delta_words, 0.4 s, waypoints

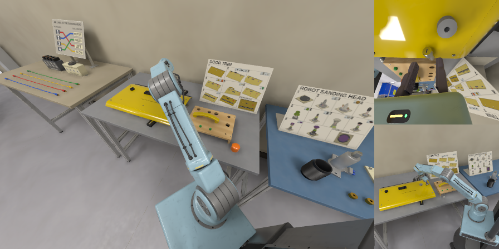R -69 482 713, 29 96 0, 3 -1 100, 38. Head -30 47. Camera 595, 0 73 68, 100 0 0

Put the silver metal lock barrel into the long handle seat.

R right 2 down 25 near 6 tipnear 1 ccw 2 tipright 8
